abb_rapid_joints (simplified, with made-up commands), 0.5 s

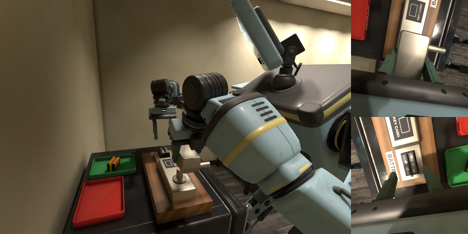R joints 111 45 -62 103 -82 94 -34, 519 -180 137, 0 35 -94, 100 3 1, 55. L joints 111 27 -55 101 -89 99 -17, 511 67 180, 2 -38 -92, -100 -3 0, 49. Torso joints 311. Base. Camera 659 459 413, -27 -92 -28, -96 27 4
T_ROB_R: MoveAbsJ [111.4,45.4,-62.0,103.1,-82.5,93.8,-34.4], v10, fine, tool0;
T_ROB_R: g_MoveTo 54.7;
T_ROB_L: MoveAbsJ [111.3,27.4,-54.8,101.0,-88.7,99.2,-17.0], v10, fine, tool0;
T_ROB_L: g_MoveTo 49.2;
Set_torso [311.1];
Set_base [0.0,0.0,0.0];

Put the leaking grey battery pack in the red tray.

T_ROB_R: MoveAbsJ [108.0,44.3,-65.9,103.8,-86.0,88.8,-34.7], v150, fine, tool0;
T_ROB_L: MoveAbsJ [111.4,27.4,-54.8,101.0,-88.7,99.3,-16.9], v10, fine, tool0;
T_ROB_L: g_MoveTo 39.7;
Set_torso [310.1];
